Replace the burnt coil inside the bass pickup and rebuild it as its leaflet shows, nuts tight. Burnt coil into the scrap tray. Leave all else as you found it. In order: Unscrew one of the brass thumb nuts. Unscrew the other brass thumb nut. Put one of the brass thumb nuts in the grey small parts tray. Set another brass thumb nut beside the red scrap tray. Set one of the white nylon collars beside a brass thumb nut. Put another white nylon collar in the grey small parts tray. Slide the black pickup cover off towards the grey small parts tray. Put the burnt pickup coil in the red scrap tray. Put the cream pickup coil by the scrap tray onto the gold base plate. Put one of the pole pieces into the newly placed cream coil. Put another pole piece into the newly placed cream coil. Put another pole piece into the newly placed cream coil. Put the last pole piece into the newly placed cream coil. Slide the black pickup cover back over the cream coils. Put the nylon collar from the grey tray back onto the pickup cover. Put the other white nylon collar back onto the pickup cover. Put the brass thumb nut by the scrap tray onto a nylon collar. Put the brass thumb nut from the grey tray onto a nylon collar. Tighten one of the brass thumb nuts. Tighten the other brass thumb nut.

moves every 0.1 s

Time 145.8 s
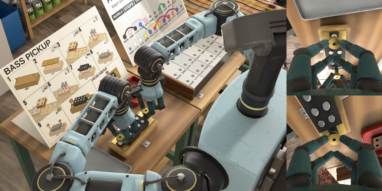C547 R509732452505600502460500592020t518482631i519518631m481505627r481494627e567672497 L488731426510599509432500574018t519517631i519483631m481493627r481505627e456682349

R502499489500575498500 L506500491500575501500
R500499489500575497500 L503500490500575502500
R497499489499574497500 L502500490500575502500
R495499490498574498500e500502500 L499500490500574503500
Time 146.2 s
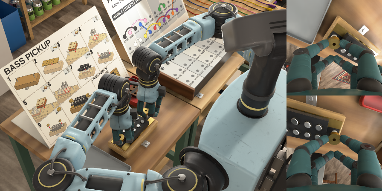C547 R509732448508600496546500589019t518482631i519518631m481505627r481494627e566674496 L489732423511599499515500599018t519517631i519482631m481493627r481505627e456680351

R494499492498574498500 L497500490501574503500
R493499494498575498500 L495500491502574503500
R491499496497575499500i500479491 L493500492502575502500
R491499498497575500500 L492500494502575502500
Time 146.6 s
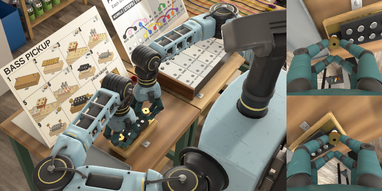C547 R506732446502599488598500519019t518483631i519518631m481505627r481494627e567675497 L487732419504600493587500550018t519517631i519482631m481493627r481505627e456679352

R491499500498574500500 L491500496502575501500
R491499502499574500500 L490500499502574501500
R492499504499574500500 L490500501502574500500
R493499506500575500500e502498501 L490500503501574500500
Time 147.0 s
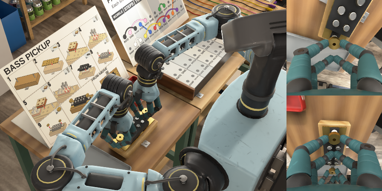C547 R503732447491599490577500436019t518482631i519518631m481505627r481494627e569676497 L484732419498600495593500464018t519517631i519483631m481493627r481505627e456677351

R495499507500575500500 L491499506500575500500
R497499508501574499500 L493499508500575501500
R498500509500574498500 L495499509500574501500
R500500509500574498500 L498499510500574502500
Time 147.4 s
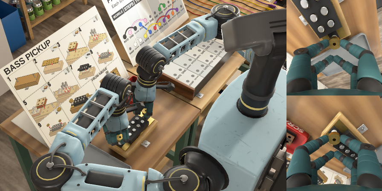C547 R501732450488599500499500400019t518482631i519518631m481505627r481494627e569676497 L481732422494600498531500405018t519518631i519483631m481493627r481505627e456675352

R502499509500571498500 L500499510500570503500
R503499506500550499500 L501499507500550502500
R502499503500526499500 L501499504500526501500
hold
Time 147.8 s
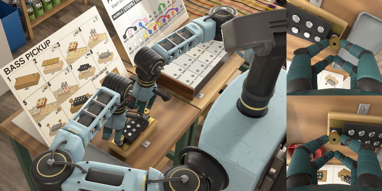C547 R502732453491599505447500415019t519482631i519518631m481505627r481494627e567677496 L481732424492600502477500403018t519518631i519483631m481493627r481505627e456674353

hold
R500499499500501500500
hold
hold
hold
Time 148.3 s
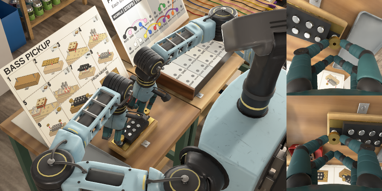C547 R502732453492599506446500416019t519482631i519517631m481505627r481494627e567677496 L481732424492600502476500403018t519518631i519483631m481493627r481505627e456674353

Rt500506498i500489496m500496498r500504498 L501500499500500500500t500493498i500510497m500503499r500497499
R501499499500496500500t500501500i500501500m500501500r500501500 L501500499500496500500t500499500i500499500m500499500r500499500
R500499496500475501500t500498500i500502500m500502500r500498500e503496502 L500500496500475499500t500502500i500498500m500498500r500502500
R499499493500451502500t500496500i500504500m500504500r500496500e504494502 L500500493500451498500t500504500i500496500m500496500r500504500e500502500
R499499491500434502500t500496500i500504500m500504500r500495500 L502500490500434498500t500505499i500495499m500492501r500510501e499502496
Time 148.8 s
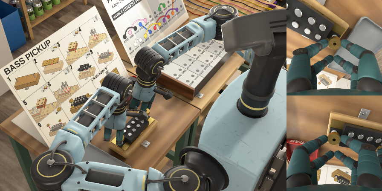C547 R501732452490599503468500405024t519480631i519520631m481508627r481492627e568676497 L481732423493600500500500400024t519521631i519480631m481491628r481507627e456674352

R501499490500428503500i500503500m500506501r500493501 L504500489501428498500t500505500i500495500m500490503r500513503
R503499490500427502500t500499500m500510503r500491503 L506500490501426499500t500502500i500498500m500490503r500512503
R505499490500426502500m500510503r500491503 L508500491500425500500t500499500m500492502r500509503
R507499491500426501500m500509503r500492503 L509499493499425500500
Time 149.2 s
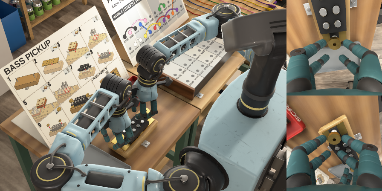C547 R502731448489599493552500415030t519477631i519523631m481517629r481483629e569676497 L482732420497600496577500436031t519524631i519477631m481480631r481520630e456675351

R508500493500425501500 L511499495499426500500r500503501
R509500495500425500500m500504501r500496501 L511499498499426500500
R510500496501426500500 L511500500498426500500
R511500498502426500500 L511499503498426499500r500501500
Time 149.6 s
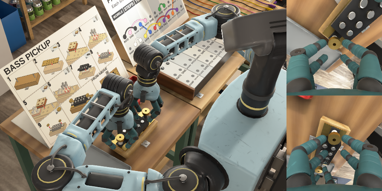C547 R505732446498599487599500487030t519477631i519523631m481522631r481478631e568676497 L486732419501600494598500520030t519523631i519477631m481478631r481522631e456678352

R511500501503426501500e492495497 L510499504498426499500
R510500503503425501500e493492498 L508499507498425498500
R509500505503425502500 L506499508498425497500e500502499
R507499507502426502500 L504500509499426497500e500503497
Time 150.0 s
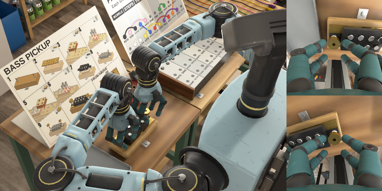C547 R508732447506600493572500569030t519477631i519523631m481523631r481477631e566674496 L489732422509599496546500589030t519523631i519477631m481478631r481523631e457680352

R506500508502426502500 L502499509499426497500m500499500
R504499509501426502500 L500499509500426498500
R502500510501426502500 L498499509501426498500
R499500510500426502500 L496499507501426499500
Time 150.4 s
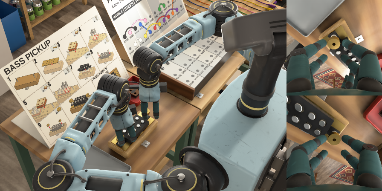C547 R510732451507600501492500600030t519477631i519523631m481523631r481477631e567673497 L489731425512599505460500592030t519523631i519477631m481477631r481523631e456681350

R497500509499426502500 L494500506501426499500
R495499508500425501500 L493499505500425500500
R493499507500425500500 L492500504500425500500
R491499505501425500500 L491500502499425500500
